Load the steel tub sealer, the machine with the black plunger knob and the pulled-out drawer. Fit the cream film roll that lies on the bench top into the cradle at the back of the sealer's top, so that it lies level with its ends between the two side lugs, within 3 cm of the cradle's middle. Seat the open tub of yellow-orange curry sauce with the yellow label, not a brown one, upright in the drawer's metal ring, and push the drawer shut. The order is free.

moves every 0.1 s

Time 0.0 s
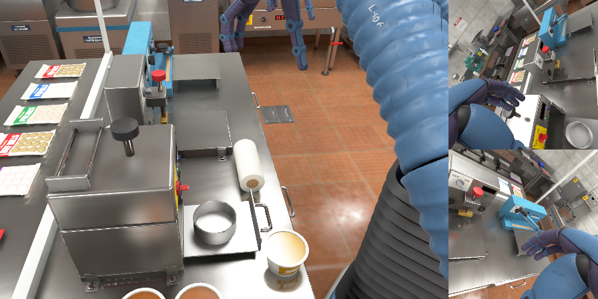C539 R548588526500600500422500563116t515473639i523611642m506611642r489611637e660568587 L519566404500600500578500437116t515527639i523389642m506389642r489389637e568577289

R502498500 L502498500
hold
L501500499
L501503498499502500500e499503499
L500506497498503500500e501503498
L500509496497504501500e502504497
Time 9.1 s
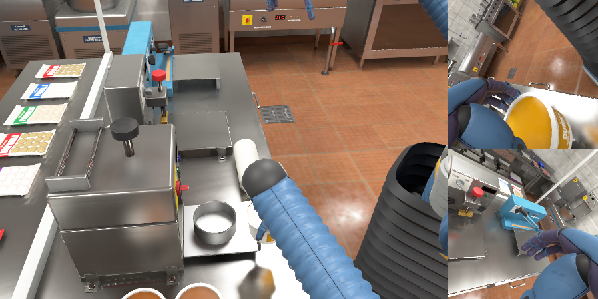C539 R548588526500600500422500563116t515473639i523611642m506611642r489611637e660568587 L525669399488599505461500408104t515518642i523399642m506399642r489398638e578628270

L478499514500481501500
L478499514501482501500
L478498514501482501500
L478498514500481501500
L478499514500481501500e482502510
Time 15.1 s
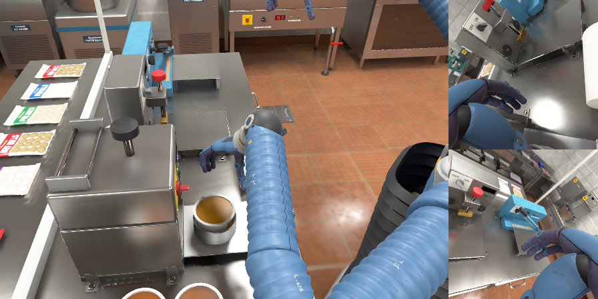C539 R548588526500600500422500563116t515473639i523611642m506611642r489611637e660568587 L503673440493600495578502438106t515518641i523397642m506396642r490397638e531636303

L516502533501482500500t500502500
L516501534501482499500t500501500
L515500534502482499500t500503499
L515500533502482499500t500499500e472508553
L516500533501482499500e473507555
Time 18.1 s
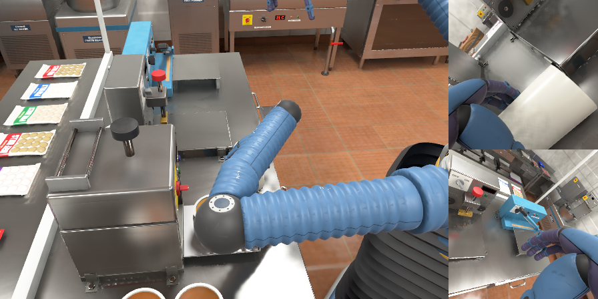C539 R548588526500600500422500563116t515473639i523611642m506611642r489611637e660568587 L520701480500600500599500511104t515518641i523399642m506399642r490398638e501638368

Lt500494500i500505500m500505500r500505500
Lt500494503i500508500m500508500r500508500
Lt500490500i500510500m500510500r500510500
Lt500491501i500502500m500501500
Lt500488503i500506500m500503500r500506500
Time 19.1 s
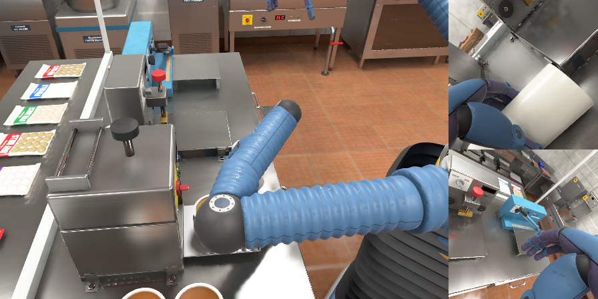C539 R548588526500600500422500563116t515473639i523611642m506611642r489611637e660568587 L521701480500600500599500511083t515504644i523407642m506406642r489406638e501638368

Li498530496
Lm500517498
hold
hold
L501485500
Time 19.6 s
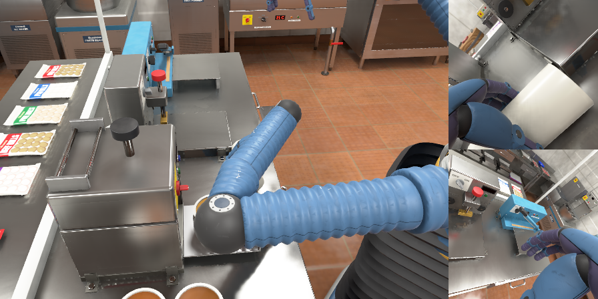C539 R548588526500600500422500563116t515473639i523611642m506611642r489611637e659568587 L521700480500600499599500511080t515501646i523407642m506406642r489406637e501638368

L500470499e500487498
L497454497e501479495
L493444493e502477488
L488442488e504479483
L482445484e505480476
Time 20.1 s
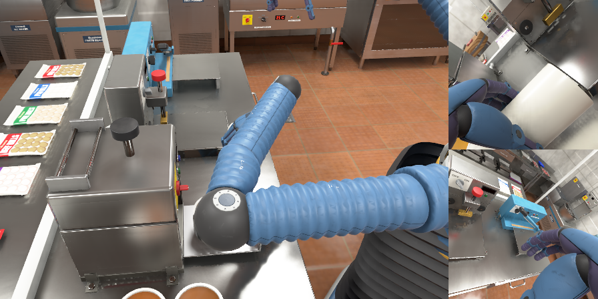C539 R548588526500600500422500563116t515473639i523611642m506611642r489611637e660568587 L516676476500600500599500511080t515501646i522406642m506406642r489406637e502628363

L478450481e507481475
L476452479e508484474
L475451479e508487474
L476453478e509489475
L475452479e508489478
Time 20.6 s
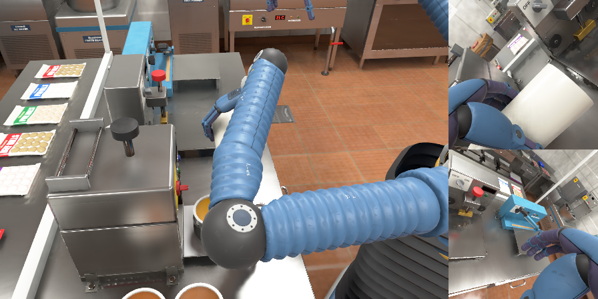C539 R548588526500600500422500563116t515473639i523611642m506611642r489611637e660568587 L502652465500600500599500511080t515501646i522406642m506406642r489406637e507620348

L476452479t500459501i499531496m500517497r501509500e508489480
L476453479e508489481
L475452478
L476452479
L476451479
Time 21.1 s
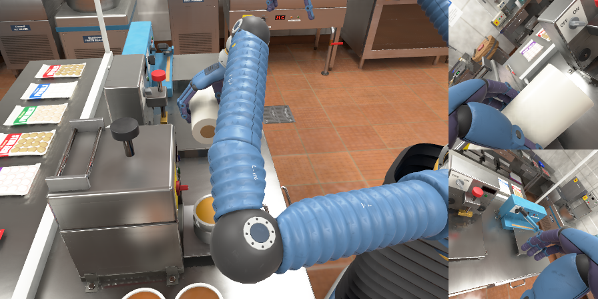C539 R548588526500600500422500563116t515473639i523611642m506611642r489611637e660569587 L488629453500600500599500511078t514500646i523407642m506406642r490405638e511614339

L476452478
L475453478e505490491
L474455478e505489492
L472456477e504491494
L468463475t503460501e503497495
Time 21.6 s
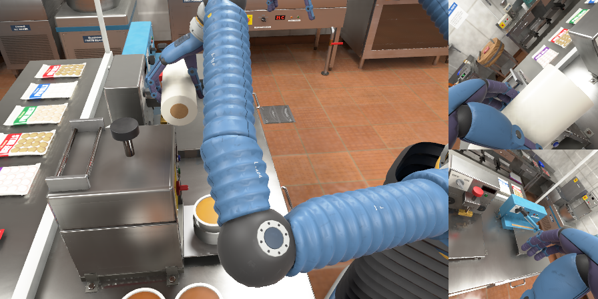C539 R548588526500600500422500563116t515473639i523611642m506611642r489611637e660568587 L473606441501600500599499511078t514500646i523407642m506406642r490405638e514609334

L463466474e503497495
L460471473e503497495
L459475473e503497495
L457483473e501500498
L455490474e501503497
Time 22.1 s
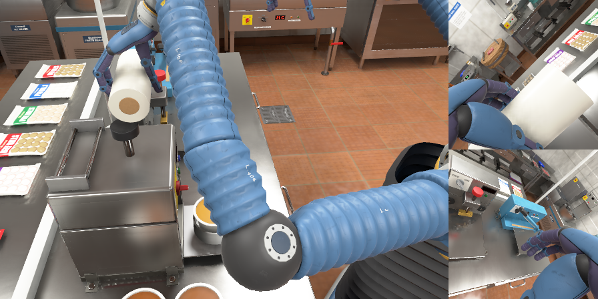C539 R548588526500600500422500563116t515473639i523611642m506611642r489611637e660568587 L450596426501600500599499511079t515501646i523406642m506406642r490405638e516607332

L454495475e500503499
L454497474e500503499
L455498475
L459500477
L469507483
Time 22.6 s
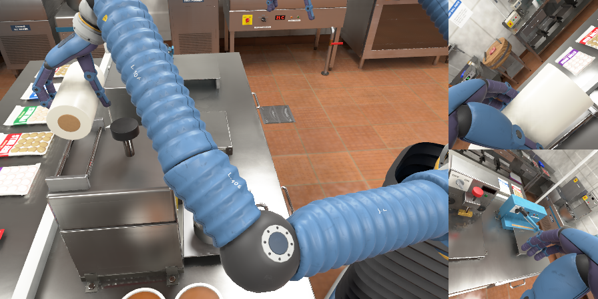C539 R548588526500600500422500563116t515473639i523611642m506611642r489611637e660568587 L426597412501600500599499511079t515501646i523406642m506406642r490405638e515608332

L479513490
L489515496
L496513499
L500507500
L502499500
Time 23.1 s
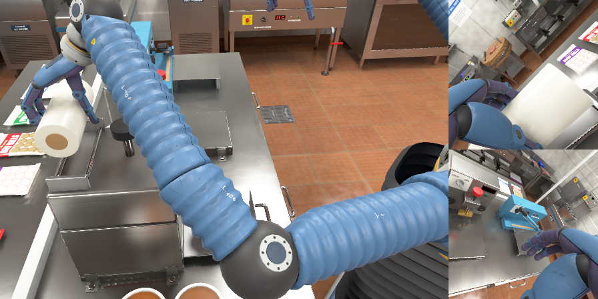C539 R548588526500600500422500563116t515473639i523611642m506611642r489611637e660568588 L421605410500600500599500511079t515501646i523406642m506406642r490405638e515612331

hold
hold
hold
hold
L502504499
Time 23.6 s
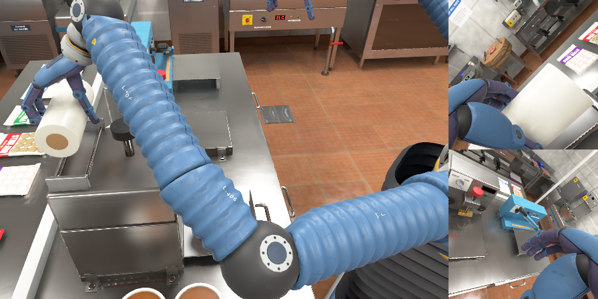C539 R548588526500600500422500563116t515473639i523611642m506611642r489611637e660568587 L421605410500600500599500511079t515501646i523406642m506406642r490405638e515612330

L502513498499501501500e502506494
L502518498e503507492
L502517499500501500500
L502516499500501500500
L502515500t501460501
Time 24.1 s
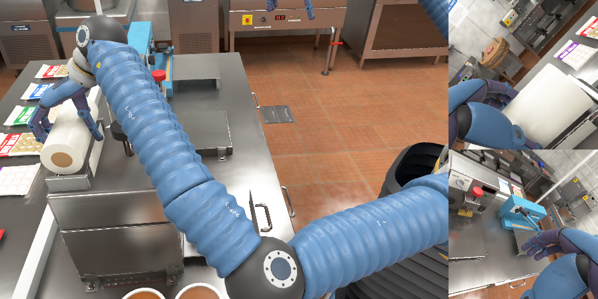C539 R548588526500600500422500563116t515473639i523611642m506611642r489611637e660568587 L421617409500600499600500509079t515501646i523406642m506406642r490405638e517616326

L502512501
L502509500
L502506499500500500500
L502504500
hold
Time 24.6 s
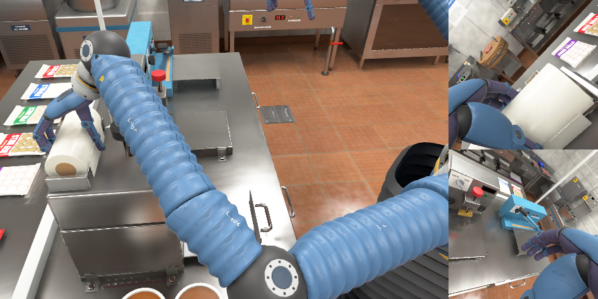C539 R548588526500600500422500563116t515473639i523611642m506611642r489611637e660568587 L421622409500600499600500509078t515500646i523407642m506406642r490406638e518618324

L502498500
hold
hold
L502496500
hold
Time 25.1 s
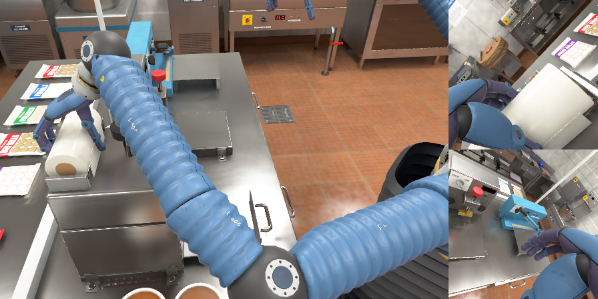C539 R548588526500600500422500563116t515473639i523611642m506611642r489611637e660568587 L421622409500600499600500509078t515500646i523407642m506406642r490406638e518618324

hold
hold
hold
hold
hold
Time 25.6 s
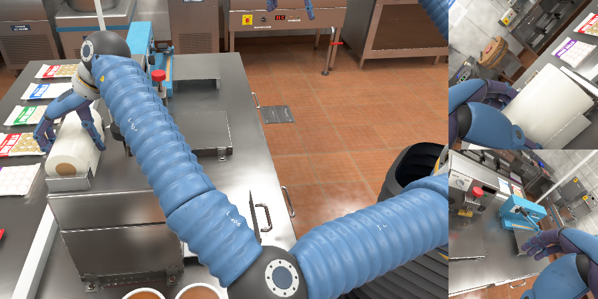C539 R548588526500600500422500563116t515473639i523611642m506611642r489611637e660568587 L421622409500600499600500509079t515500646i523407642m506406642r490405638e518618324

hold
L502497500t500473502i498522498m500512498r500506500
Lt500492501i499507500m500504500r500502500
Lt500501500i500499500m500499500r500499500
Lt500502499
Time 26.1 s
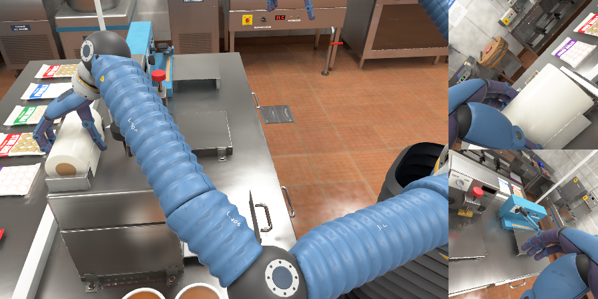C539 R548588526500600500422500563116t515473639i523611642m506611642r489611637e660568587 L421622409500600499600500509083t515503646i523405642m506404643r490404638e518618324

Lt500500498m500499500r500499500
Lt500500498i501500500r500499500
Lt500499499i500498500m500497500r500497500
Lt500500499i500497500m500496500r500496500
Lt500502499i500497500
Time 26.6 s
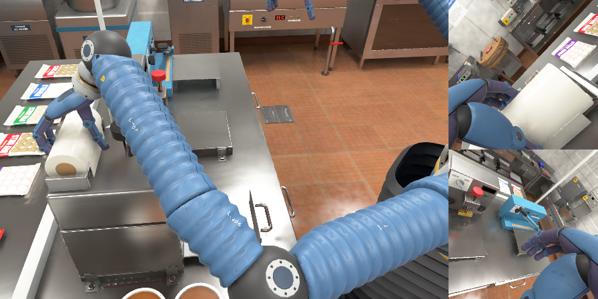C539 R548588526500600500422500563116t515473639i523611642m506611642r489611637e660568587 L421622409500600499600500509089t515505645i523401642m506400643r490400638e518618324

Lt500503497i500498500m500499500r500499500
Lt500506498
Lt500505500
Lt500506500i500501500
hold
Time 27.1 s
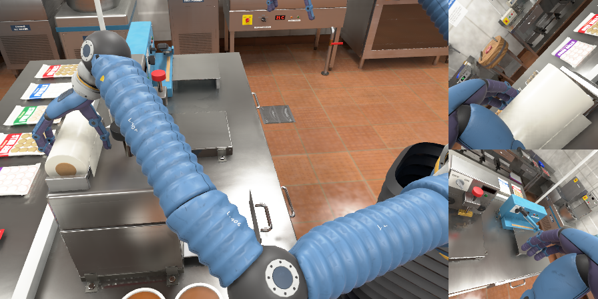C539 R548588526500600500422500563116t515473639i523611642m506611642r489611637e660568587 L421622409500600499600500509099t515514642i523400642m506400643r490400638e518618324

hold
R503507490500496500500 L499498500t500501500
R503518478500491500500 L496496500
R504528468500488500500 L497487500
R504533463500486500500 L499476500
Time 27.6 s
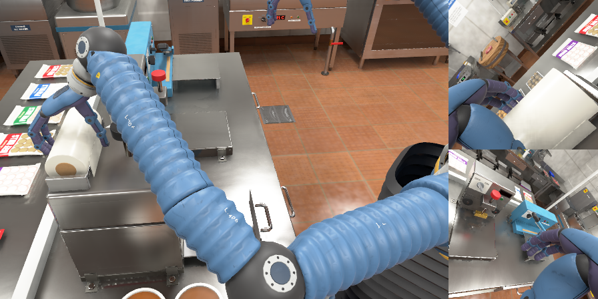C539 R549597516500600501414500552116t515473639i523611642m506611642r489612637e658571588 L419619409500600499600500509100t515516642i523401642m506400643r490400638e517618325

R505535460499484501500 L501464500
R506535459499483500500 L503456500500499500500
R506535459500483500500 L507452501501499500500e495482516
R505536458500484500500e477517496 L512455501501499500500t500503500i500497500m500498500r500498500e497482510
R505536458499484500500e476518496 L527463502t500506499i500494500m500495500r500494500
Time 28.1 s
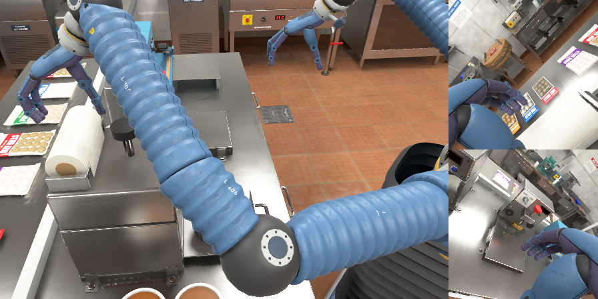C539 R551617494500600501403500523116t515473639i523611642m506611642r489612637e648580588 L423598409500600500599500510104t514518642i523399642m506399643r490399638e515610331

R505535458499484500500e475519495 L542472504t501509498i500491500m500491500r500491500
R505535459499484500500 L550481505t501508497i500491500m500491500r500491499
R505535459499484500500 L549485505
R504535460499484500500 L539488504
R504536460499484500500 L527492503r500499500
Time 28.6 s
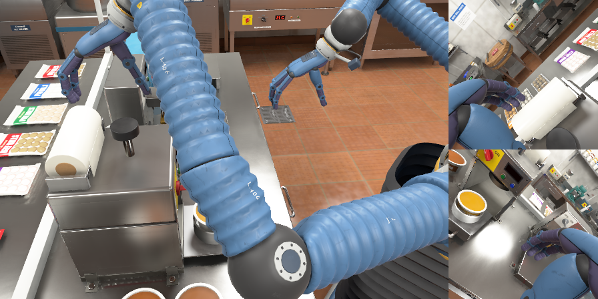C539 R553637472500600500400500493116t515473639i523611642m506611642r489612637e635590584 L445590412499600500599501510116t515527639i523389642m506389643r489389637e518609327

R505536460500484500500 L515496502
R505536459500484500500
R504535458499484501500 L502498500500500500500
R505535459499484501500
R505535460499484500500
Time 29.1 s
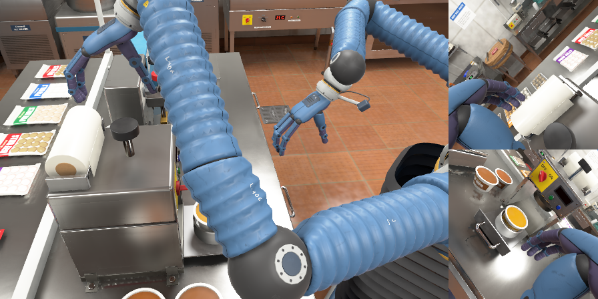C539 R555657450500600501407500464116t515473639i523611642m506611642r489612637e620603576 L447590412500600500599500511116t515527639i523389642m506389643r489388637e518609326

R505535460499484500500e471525480
R505538462500484500500
R504540466500484500500
R503541474499489501500
R503541483499495501500
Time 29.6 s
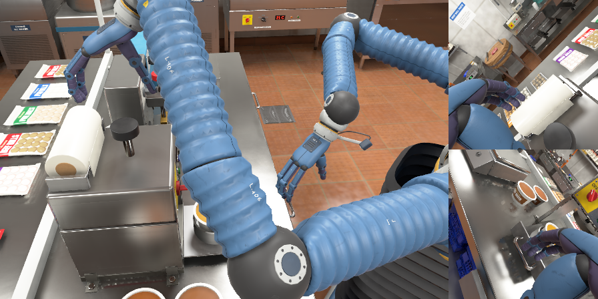C539 R556679432500600500418500442116t515473639i523611642m506611642r489612637e607616566 L447590412500600500599500510116t515527639i523389642m506389643r489388637e518609327

R503541492499498500500
R502540497
R502532500
R502522500
R501510500
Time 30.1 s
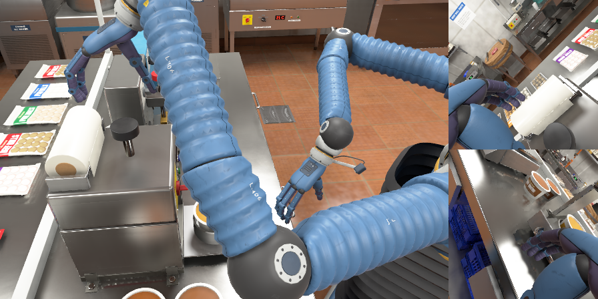C539 R557696430500600500419500441116t515473639i523611642m506611642r489612637e604629565 L447590412500600500599500510116t515527639i523389642m506389643r489388637e518609327

hold
hold
hold
hold
hold
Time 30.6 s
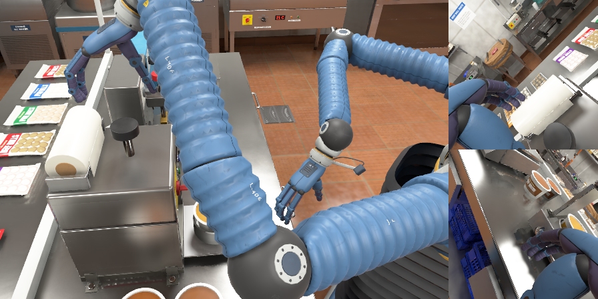C539 R556696430500600500419500441116t515473639i523611642m506611642r489612637e604630565 L447590412500600500599500510116t515527639i523389642m506389643r489388637e518609326

R502497501 L503497501
hold
hold
hold
hold
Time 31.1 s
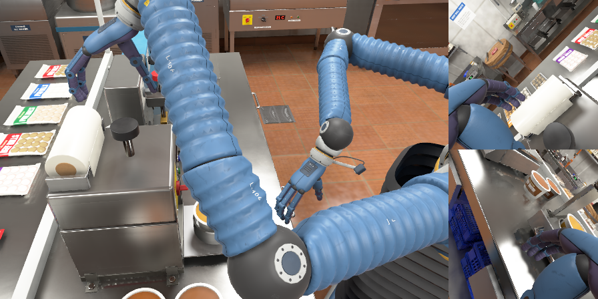C539 R557696431500600500419500441116t515473639i523611642m506611642r489612637e604629565 L447590412500600500599500510116t515527639i523389642m506389643r489388637e518608327

hold
hold
hold
hold
hold
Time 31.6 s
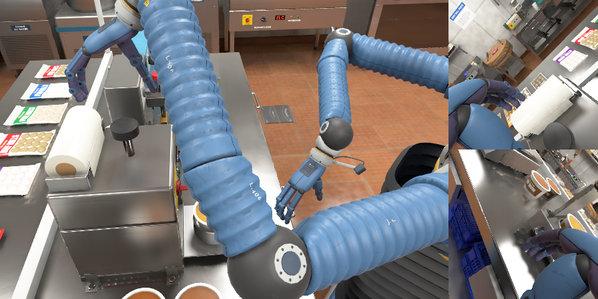C539 R557696431500600500419500441116t515473639i523611642m506611642r489612637e604629565 L447590412500600500599500510116t515527639i523389642m506389643r489388637e518608327

hold
hold
hold
hold
hold
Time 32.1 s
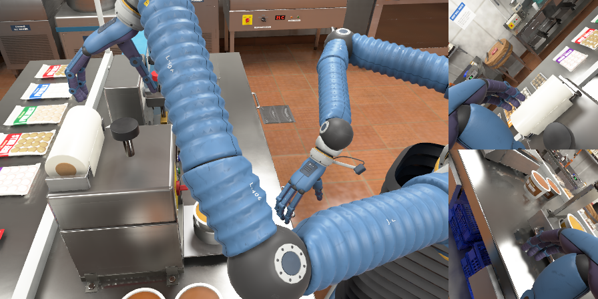C539 R557696431500600500419500441116t515473639i523611642m506611642r489612637e604629565 L447590412500600500599500510116t515527639i523389642m506389643r489388637e518608327

hold
hold
R493499499
R482499498
R472499497
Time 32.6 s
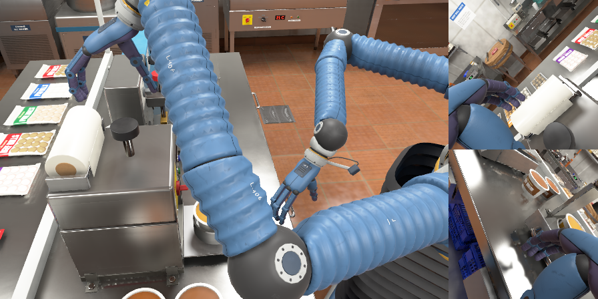C539 R551696430500600500419500441116t515473639i523611642m506611642r490611638e603630564 L447589412500600500599500510116t515527639i523389642m506389643r489388637e518608327

R466499496
R460499496
R456499496r499504499e487517482
R455499496e487529481
R455499496r499505499e486522478
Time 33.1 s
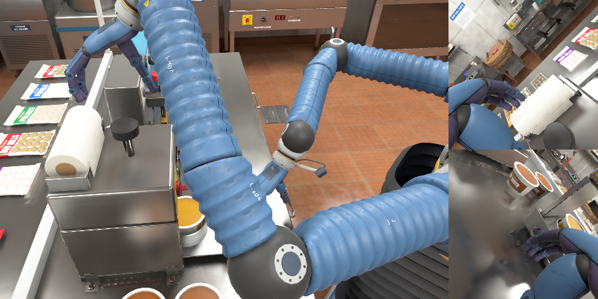C539 R529696427501600500419500441116t515473639i523611642m506611642r490610638e598635556 L447590412500600500599500510116t515527639i523389642m506389643r489388637e518608327

R456498496e486509477
R458498496r498504499e487504478
R466498497r498504499e488504479
R475498498e490504482
R482497499e493504487
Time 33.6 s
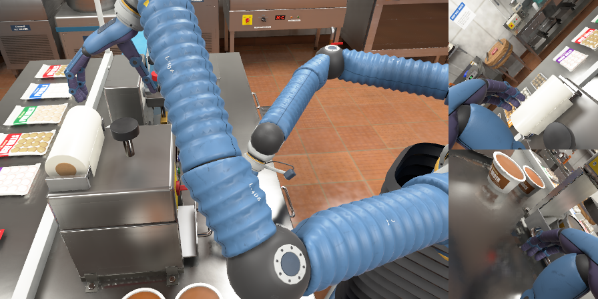C539 R510696425501600500419501441116t515473639i523611642m506611642r489612637e592637546 L447590412500600500599500510116t515527639i523389642m506389643r489388637e518608327

R487498499
R491498499
R494498499
R496498500r500503500
R496498500
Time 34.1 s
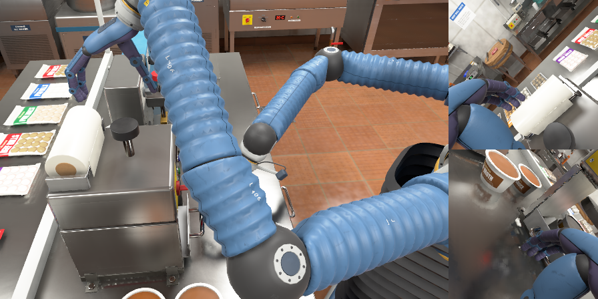C539 R505696425500600500419500441116t515473639i523611642m506611642r489612637e591637544 L447590412500600500599500510116t515527639i523389642m506389643r489388637e518608327

R496498500
R497499499r500502500
hold
R500499500r499504499
hold
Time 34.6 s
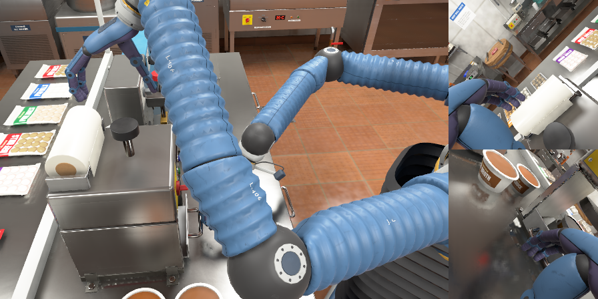C539 R504696425500600500419499441116t515473639i523611642m506611642r490610638e591638543 L447589412500600500599500510116t515527639i523389642m506389643r489388637e518608327

hold
Rr498505498
Rr498506498
hold
R504493500r498507498
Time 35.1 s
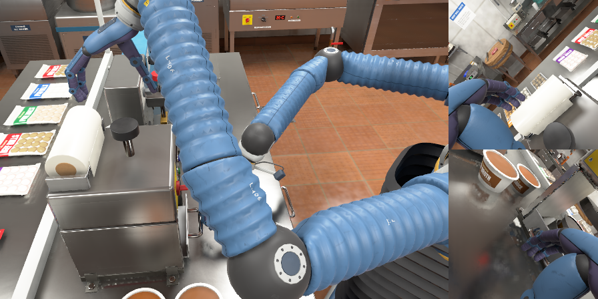C539 R504696425500600500419500441116t515473639i523611642m506611642r490610638e591638543 L447590412500600500599500510116t515527639i523389642m506389643r489388637e518608327

R510482501
R517469502
R524460504r500499500
R529457506r501496501
R532458508
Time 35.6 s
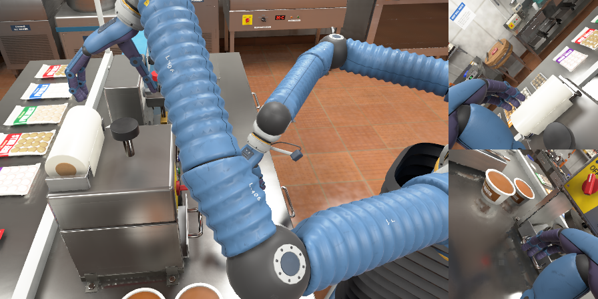C539 R515679427500600500419500441116t515473639i523611642m506611642r489614637e594628549 L447589412500600500599500510116t515527639i523389642m506389643r489388637e518608327

R531461510r501497501e511470514
R530465511e514461515
R526471511e513469513 L501498500
R520479509e509484509
R513487505
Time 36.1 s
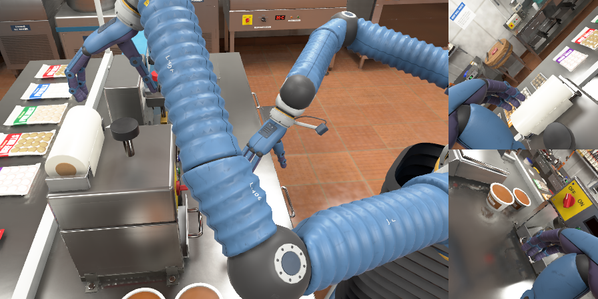C539 R527664432500600500419500441116t515473639i523611642m506611642r489612637e601612557 L447589412500600500599500510116t515527639i523389642m506389643r489388637e518608327

R506493502
hold
hold
hold
hold
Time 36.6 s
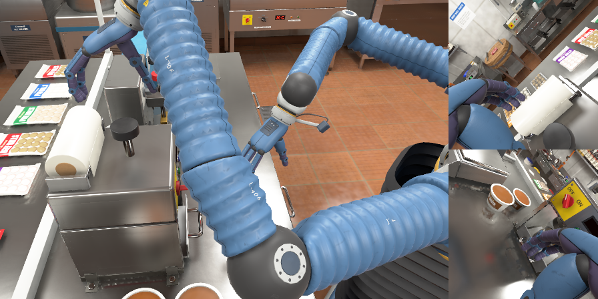C539 R528664432500600500419500441116t515473639i523611642m506611642r489612637e602611558 L447590412500600500599500510116t515527639i523389642m506389643r489388637e518608327

hold
hold
hold
hold
hold
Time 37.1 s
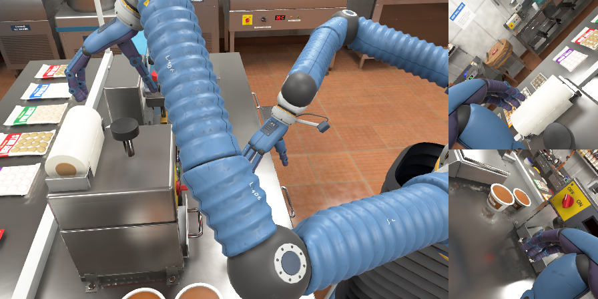C539 R528664433500600500419500441116t515473639i523611642m506611642r489612637e602611558 L447590412500600500599500510116t515527639i523389642m506389643r489388637e518608327

hold
hold
hold
hold
hold
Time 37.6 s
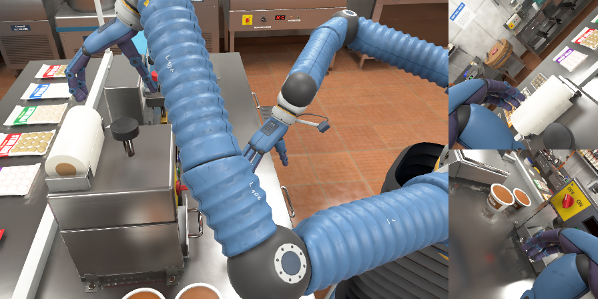C539 R528664433500600500419500441116t515473639i523611642m506611642r489612637e602611558 L447590412500600500599500510116t515527639i523389642m506389643r489388637e518608327

hold
hold
hold
hold
hold
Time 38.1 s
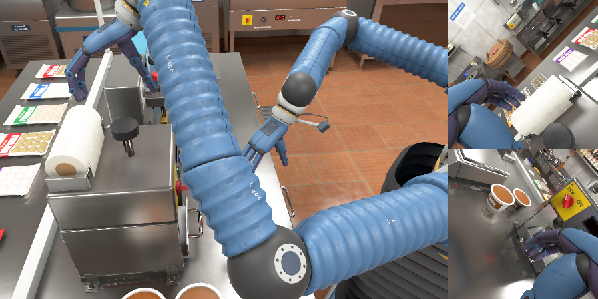C539 R528664433500600500419500441116t515473639i523611642m506611642r489612637e602611558 L447590412500600500599500510116t515527639i523389642m506389643r489388637e518608327

hold
hold
hold
hold
hold
